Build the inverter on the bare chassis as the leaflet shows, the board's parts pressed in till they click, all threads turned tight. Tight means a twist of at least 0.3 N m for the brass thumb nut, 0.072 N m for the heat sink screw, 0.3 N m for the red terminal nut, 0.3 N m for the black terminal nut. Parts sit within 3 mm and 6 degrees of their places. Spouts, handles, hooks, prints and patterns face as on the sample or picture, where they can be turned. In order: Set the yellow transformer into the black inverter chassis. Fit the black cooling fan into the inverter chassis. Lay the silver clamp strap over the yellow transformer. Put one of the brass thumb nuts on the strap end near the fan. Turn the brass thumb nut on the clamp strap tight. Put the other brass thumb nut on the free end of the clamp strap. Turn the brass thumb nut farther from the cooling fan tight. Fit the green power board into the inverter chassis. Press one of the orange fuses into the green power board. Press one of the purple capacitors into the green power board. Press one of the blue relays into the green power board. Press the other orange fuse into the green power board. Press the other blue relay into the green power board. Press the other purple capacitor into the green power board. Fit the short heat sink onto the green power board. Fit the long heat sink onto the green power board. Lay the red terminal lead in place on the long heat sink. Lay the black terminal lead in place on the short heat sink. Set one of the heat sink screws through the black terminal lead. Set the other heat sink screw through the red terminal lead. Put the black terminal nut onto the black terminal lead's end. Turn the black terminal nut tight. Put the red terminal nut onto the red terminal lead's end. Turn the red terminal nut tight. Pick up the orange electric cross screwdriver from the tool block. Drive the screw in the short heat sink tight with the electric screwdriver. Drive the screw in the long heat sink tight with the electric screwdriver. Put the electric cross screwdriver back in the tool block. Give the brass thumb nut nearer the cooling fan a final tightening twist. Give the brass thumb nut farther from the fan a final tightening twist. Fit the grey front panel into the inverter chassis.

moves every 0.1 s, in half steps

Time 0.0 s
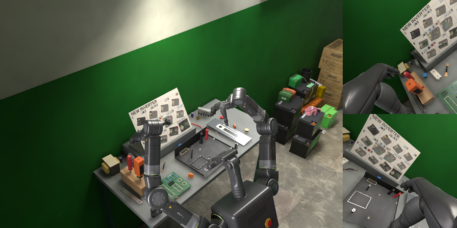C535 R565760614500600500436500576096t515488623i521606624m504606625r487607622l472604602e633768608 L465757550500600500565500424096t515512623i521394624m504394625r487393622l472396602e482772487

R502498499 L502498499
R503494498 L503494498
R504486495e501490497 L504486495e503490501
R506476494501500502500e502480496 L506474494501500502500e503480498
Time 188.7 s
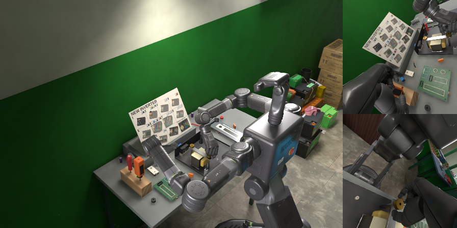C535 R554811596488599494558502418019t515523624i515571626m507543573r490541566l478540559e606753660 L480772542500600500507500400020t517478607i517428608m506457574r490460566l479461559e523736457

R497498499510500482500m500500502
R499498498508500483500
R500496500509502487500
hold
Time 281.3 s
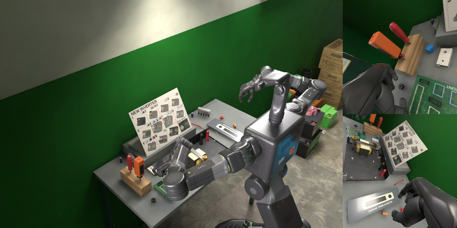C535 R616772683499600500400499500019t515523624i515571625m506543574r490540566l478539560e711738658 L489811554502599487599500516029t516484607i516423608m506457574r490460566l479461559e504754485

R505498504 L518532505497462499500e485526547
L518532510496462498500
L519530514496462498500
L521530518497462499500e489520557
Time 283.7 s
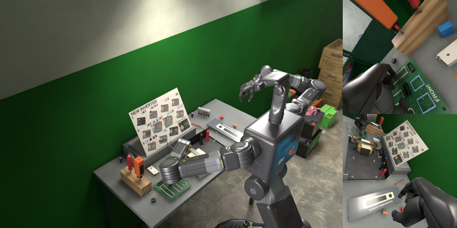C535 R616772682500600500400500500019t515523624i515571625m506543574r490540566l478539560e711739658 L499832563512598487572500569029t516484607i516423608m506457574r490460566l479461559e498761513

L499540498e503512508
L499524498e502508503
hold
R499498498
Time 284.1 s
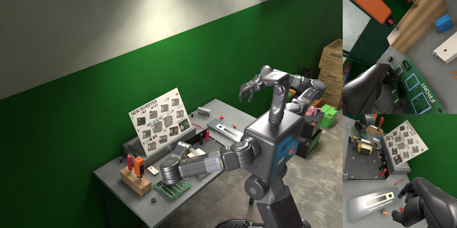C535 R616772683500600500400500500019t515523624i515571625m506543574r490540566l478539560e711738658 L499837563512598487572500569029t516484607i516423608m506457574r490460566l479461559e499762514

hold
hold
L500502500
L500506500
L500510500
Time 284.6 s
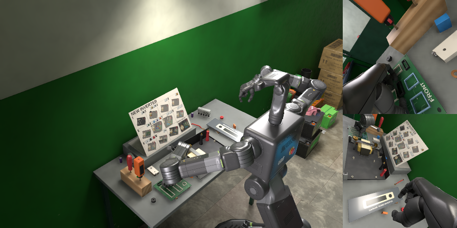C535 R616772683500600500400500500019t515523624i515571625m506543574r490540566l478539560e711738658 L499838563512598487572500569029t516484607i516423607m506457574r490460566l479461559e499763515

L501508497
L499498498i500499500
hold
hold
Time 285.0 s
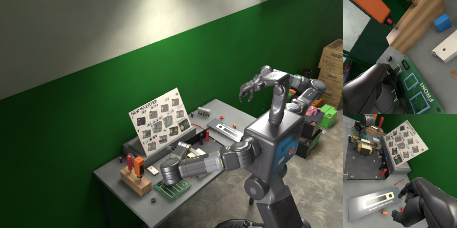C535 R616772683500600500400500500019t515523624i515571625m506543574r490540566l478539560e711738658 L499838563512598487572500569029t516484607i516422607m506457574r490460566l479461559e499763515

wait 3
L501500497t501496500i501504501
Lt501495500
Li501505500
Lt500497500i500505500
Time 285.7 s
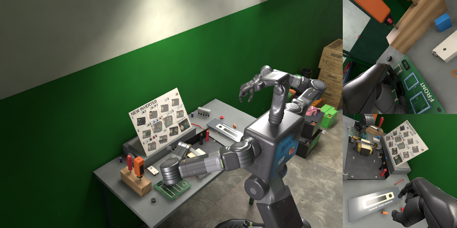C535 R616772683500600500400500500019t515523624i515571625m506543574r490540566l478539560e711738658 L499838563512598487572500569023t517479607i517426608m506457574r490460566l479461559e499763515

Li500505500
Lt500498500i500505500
Li501505500
L499502498t501496500i500500499
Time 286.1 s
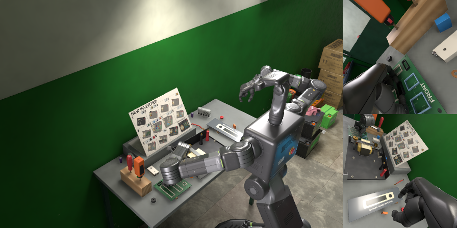C535 R616772683500600500400500500019t515523624i515571625m506543574r490540566l478539560e711738658 L499837563512598487572500569019t516478607i517431608m506457574r490460566l479461559e499763515

Lt501496498i501504498r500500499
Lt501490497i502510496m500500497r500500497l500500498
Lt501486495i503516494l501500497
Lm500500497r500500497
Lt501484494i503516493m500500497r500500497l501499497
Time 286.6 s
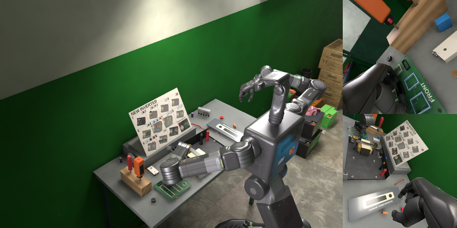C535 R616772682500600500400500500019t515523624i515571625m506543574r490540566l478539560e711738658 L499837563512598487572500569017t517476607i517432608m506457571r490460563l479461557e499763515

Lm500500497r500500497
Lm500500497r500500497l500500498
Lm500500497r500500497l500500498
hold
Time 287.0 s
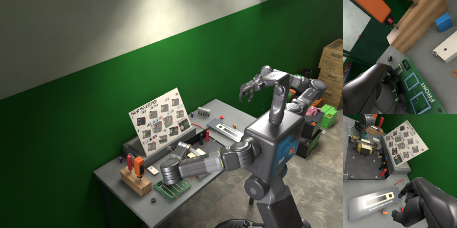C535 R616772682500600500400500500019t515523624i515571625m506543574r490540566l478539560e711738658 L499837563512598487572500569017t517476607i518431608m506457567r490460560l479460554e499763515

L499492498m500500497r500499498l500499498
L499472498
L497444499e493470493
L500414500m500499498r499499498l500499499e486440497
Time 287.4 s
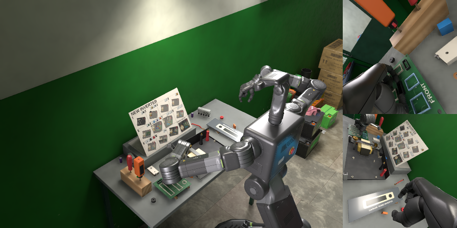C535 R616772683500600500400500500019t515523624i515571625m506543574r490540566l478539560e711738658 L499832563512598487572500569017t517476607i518431608m506457564r490459558l479459552e498760514

L502398499e484416501
L502394499500502500500e488424493
L502406503500510500500r500498499e495446492
L505440508500524500500
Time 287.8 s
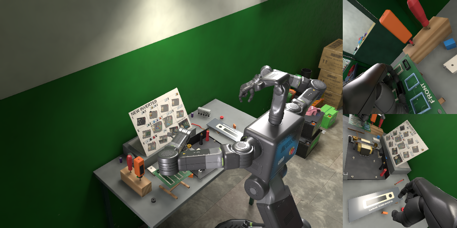C535 R616772683500600500400500500019t515523624i515571625m506543574r490540566l478539560e711738658 L499810563511599488574500567017t517476607i518431608m506456563r490458556l478458551e496745512

L510470512500534500500
L511488514500536500500
L511494517500538500500
L511496517500538500500
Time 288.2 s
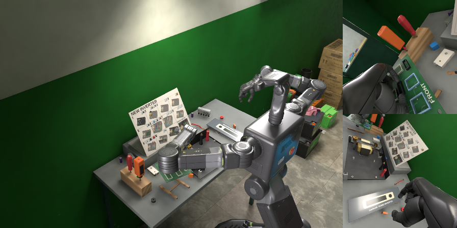C535 R616772683500600500400500500019t515523624i515571625m506543574r490540566l478539560e711738658 L501806566508599485589500545017t517476607i518431608m506456563r490457556l478458551e496743512

L514496517500538500500
L514496517500536500500
L513498520500536500500
L512498523500536500500e499490506
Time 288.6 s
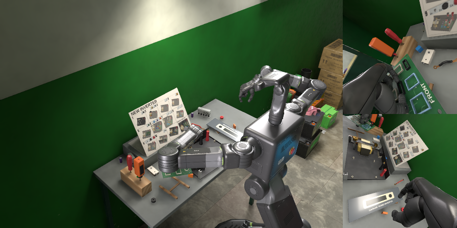C535 R616772683500600500400500500019t515523624i515571625m506543574r490540566l478539560e711738658 L504806571503599483598500519017t517476607i518431608m506456563r490457556l478458551e496742513

L513498527500538500500e499488510
L513496532500538500500e498492508
L514498534500538500500e500492514
L514498536503536501500
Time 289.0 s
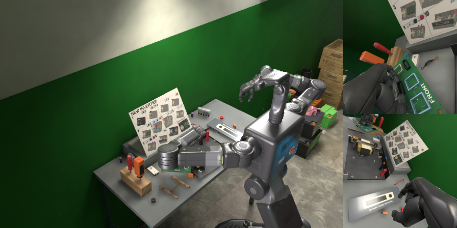C535 R616772683500600500400500500019t515523624i515571625m506543574r490540566l478539560e711738658 L507805576499598483600500494017t517476607i518431608m506456563r490457556l478458551e496740516

L515498538502536499500
L517496537500538500500
L518496536500538500500
L520496535502536499500
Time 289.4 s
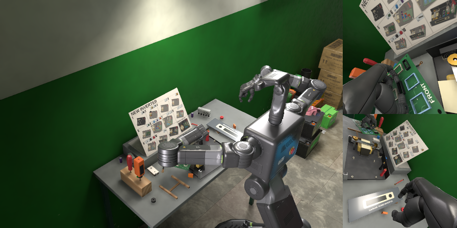C535 R616772683500600500400500500019t515523624i515571625m506543574r490540566l478539560e711738658 L511805586493598484593500463017t517476607i518431608m506456563r490457556l478458551e496739519

L520496535503536501500
L524498534503538501500
L527498535500538500500e500492514
L529496534500536500500e500492514
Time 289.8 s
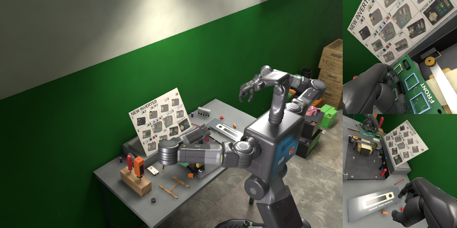C535 R616772683500600500400500500019t515523624i515571625m506543574r490540566l478539560e711738658 L515805593490599487581501442017t517476607i518431608m506456563r490457556l478458551e496738522

L528496532500536500500e500492514
Re500504500 L532498532502538499500e501494513
L534498528502538499500
L533492529502538499500
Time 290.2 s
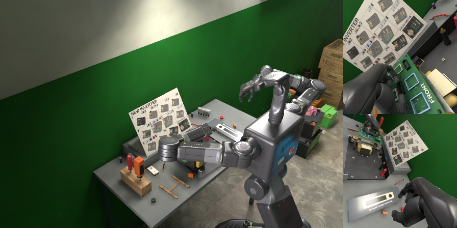C535 R616772683500600500400500500019t515523624i515571625m506543574r490540566l478539560e711738658 L522804601486599491559501419017t517476607i518431608m506456563r490457556l478458551e496737525

L535502525500536500500
L537496524500536500500
L538496523500536500500
L540496522502538499500e503490515
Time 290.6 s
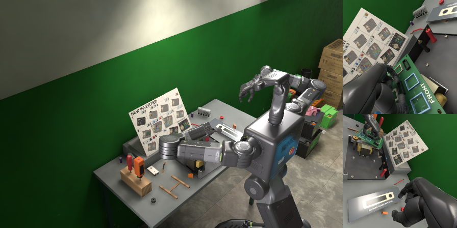C535 R616772683500600500400500500019t515523624i515571625m506543574r490540566l478539560e711738658 L530804607483598494535500406017t517476607i518431608m506456563r490457556l478458551e496737528

L541496519502538499500
L540496515500536500500
L541496516502536499500
L543498515502538499500
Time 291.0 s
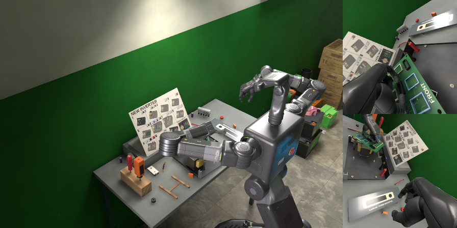C535 R616772683500600500400500500019t515523624i515571625m506543574r490540566l478539560e711739659 L540804612483598499507501400017t517476607i518431608m506456563r490457556l478458551e497735531

L541496516500538500500
L540496517500536500500t502485494m500499500
L539496520502536499500e506484525
L537496521502538499500
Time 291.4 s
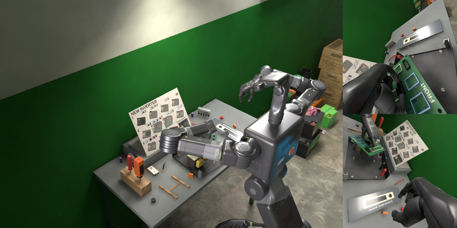C535 R616772683500600500400500500019t515523624i515571625m506543574r490540566l478539560e711739658 L548804615483598503483501401018t517476607i518432608m506455563r490457556l478458551e498733536

L536496522500538500500
L536498522500536500500
L534496523502536499500
L532498524502538499500
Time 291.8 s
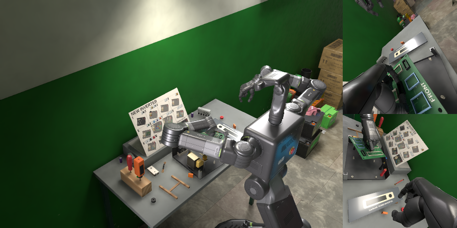C535 R616772683500600500400500500019t515523624i515571625m506543574r490540566l478539560e711738658 L556803621484598508456501410018t518476607i518432608m506455563r490457556l478458551e500730543

L531502526500538500500
L532508527500536500500
L529524527500534500500
L526554522500530500500e519518547
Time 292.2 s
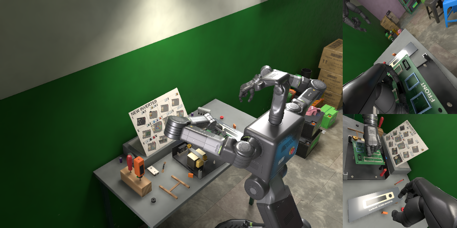C535 R616772683500600500400500500019t515523624i515571625m506543574r490540566l478539560e711738658 L563805627487598512434501425018t518476607i518432608m506455563r490457556l478458551e504727552

L518580513502522499500e514542541
L508594505
L500586500
L499566498500500500500
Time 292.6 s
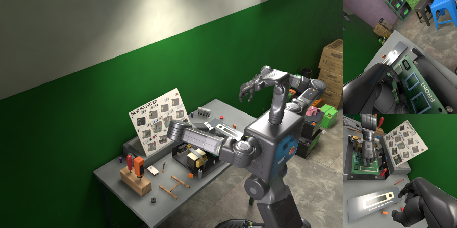C535 R616772683500600500400500500019t515523624i515571625m506543574r490540566l478539560e711738658 L566825630489598514424501435018t518476607i518432608m506455563r490457556l478458551e506739558

L499542498
L501518497
hold
hold
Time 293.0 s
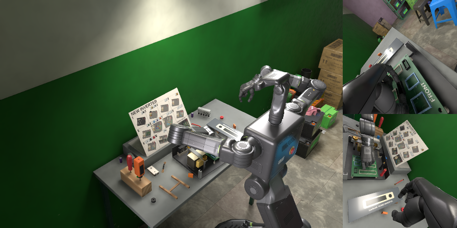C535 R616772683500600500400500500019t515523624i515571625m506543574r490540566l478539560e711738658 L566831630489598514424501435018t518476607i518432608m506455563r490457556l478458551e507743559

hold
hold
hold
L499496498
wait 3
L500500496
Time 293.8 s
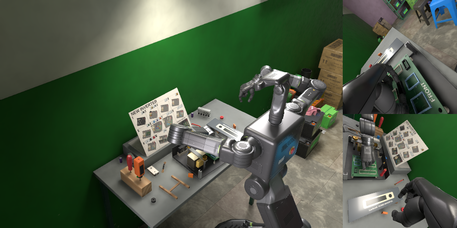C535 R616772683500600500400500500019t515523624i515571625m506543574r490540566l478539560e711738658 L566830630489598514424501435018t518476607i518432608m506455563r490457556l478458551e507743559

L500504496501502502500
L500508496
L501510497
L501510497
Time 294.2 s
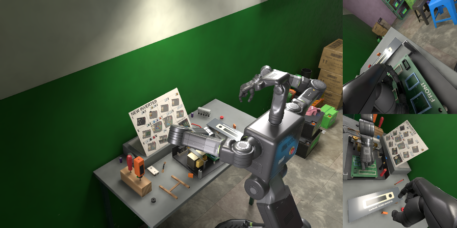C535 R616772683500600500400500500019t515523624i515571625m506543574r490540566l478539560e711738658 L566832630489598514424500435018t518476607i518432608m506455563r490457556l478458551e507745559

L499508498
L499508498
L499508498
L499506498
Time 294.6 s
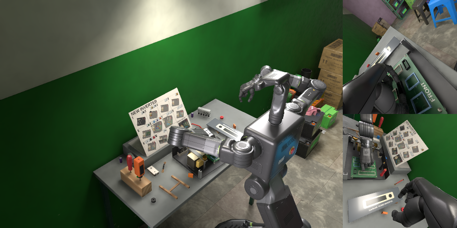C535 R616772683500600500400500500019t515523624i515571625m506543574r490540566l478539560e711738658 L566834630489598514424500435018t518476607i518432608m506455563r490457556l478458551e507747559

hold
L499498498
hold
hold
L501498497
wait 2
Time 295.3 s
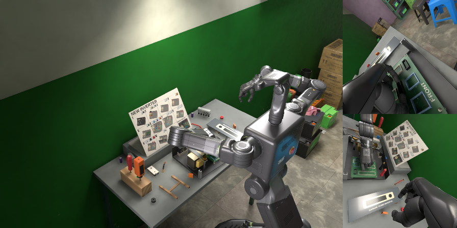C535 R616772683500600500400500500019t515523624i515571625m506543574r490540566l478539560e711738658 L566834630489598514424500435018t518476607i518432608m506455563r490457556l478458551e507747559

Lt501486495i501514494
Lt500493498i500507498
Lt500501500i501500500
Li501499500
Lt500502500i500498500
Lt500503500i500498500
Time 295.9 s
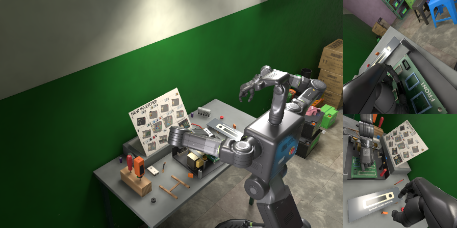C535 R616772683500600500400500500019t515523624i515571625m506543574r490540566l478539560e711738658 L566834630489598514424500435020t518477607i518430608m506455563r490457556l478458551e507747559

Lt500504500i500496499
Lt499505499i499494499m500501505r500502504l500501502
Lt499503500m500502507l501502505
Lt499501500i499498500m500502507r500502507l500501504
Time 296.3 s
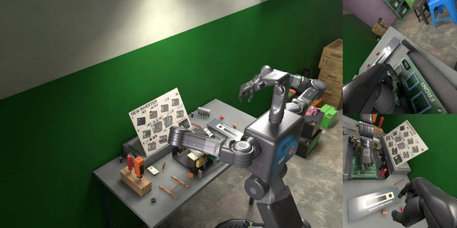C535 R616772683500600500400500500019t515523624i515571625m506543574r490540566l478539560e711738658 L566834630489598514424500435027t517482607i517424607m506456567r490459559l478460554e507747559

Lt499500500i499500500m500500506r500500504
Lm500500504r500500504l500500502
Lm500500503r500500502
Lr500500502
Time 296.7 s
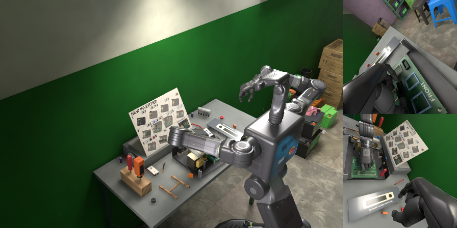C535 R616772683500600500400500500019t515523624i515571625m506543574r490540566l478539560e711738658 L566834630489598514424500435027t516482607i516424607m506457574r490459564l478460557e507747559

Lr500500502l500500502
hold
Lr500501501
Rt501498500i500502500
R497506499500506500500t501495500i500505500 L500482496l501501501
R496518505500516500500t500495500 L500458496
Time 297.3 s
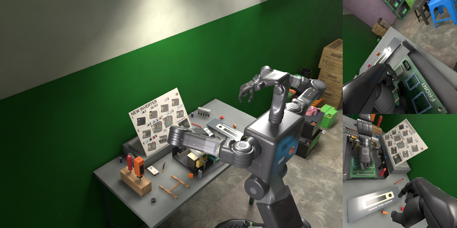C535 R616774683500600500400500503024t515520624i515574625m506544574r490540566l478539560e711738658 L566832630489598514424501435027t516482607i516424607m506457574r490460566l478461559e507746559

R495532508500524500500 L493430493
R494540509500530500500 L487410487500496500500
R492544510500536500500 L470412467501488497500
R493546512502536499500 L449430447498480494500e468446421
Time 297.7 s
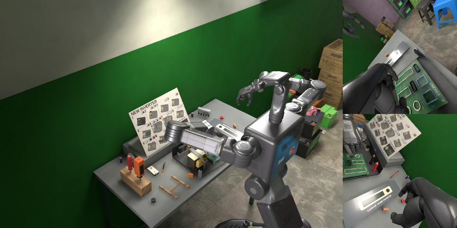C535 R615783686500600499404501526027t515518624i515576625m506544574r490540566l478539560e712739658 L562815625489598514428502431027t516482607i516424607m506457574r490460566l479461560e503734552

R490544511502536499500e498504501 L432444434497476495500e470456405
R490544511501536502500 L425446432497474495500e475464395
R493548512500536500500 L430454428496472493500e482474390
R493538514501536502500 L430444431497472495500
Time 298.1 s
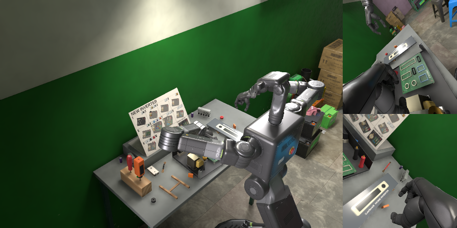C535 R613793689500600500414500551027t515518624i515576625m506544574r490540566l478539560e710740659 L546803610491599510443503418027t516482607i516424607m506457574r490460566l479461560e497726529

R491542513501536502500 L429450429497472495500
R493544512500536500500 L428452432496472493500
R492544510502536499500 L427450430496472493500
R491544513502538499500 L427450430497474495500
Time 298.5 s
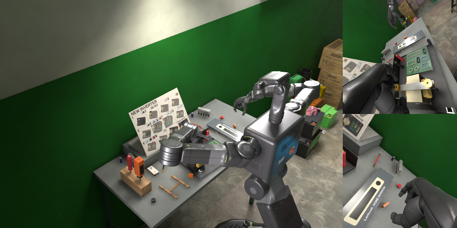C535 R611803692500600500430500572027t515518624i515576625m506544574r490540566l478539560e706741662 L531793596494600506462504408027t516482607i516424607m506457574r490460566l479461560e498723504

R491544513500538500500 L427450430497474495500e530506395
R493544514500536500500 L425450432495472496500
R493546514502536499500 L428450432495472496500
R493546514502536499500 L426450433497472495500
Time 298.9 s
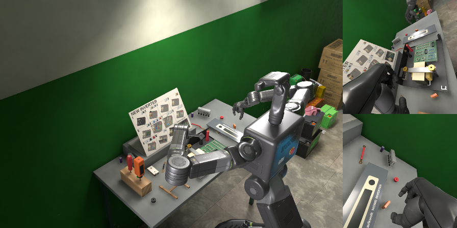C535 R610813695500600500452500588027t515518624i515576625m506544574r490540566l478539560e699745667 L516782581497600503481503402027t516482607i516424607m506457574r490460566l479461560e505727481

R491544513500534500500 L427452435496474493500
R493540512500532500500 L432454439495476496500
R495532510500526500500 L447464451496480498500
R497526509500520500500e474508512 L460474464496486498500
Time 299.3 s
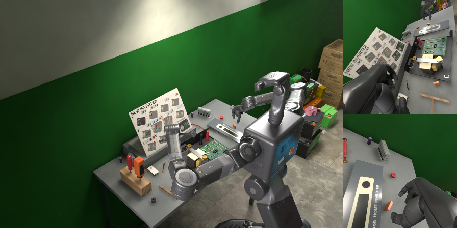C535 R608821697500600500472500596027t515518624i515576625m506544574r490540566l478539560e692749670 L503774569500600501498501400027t516482607i516424607m506457574r490460566l479461560e512734469

R497516507500512500500 L475484480496492498500
R498504504
R500500500 L499498498
hold
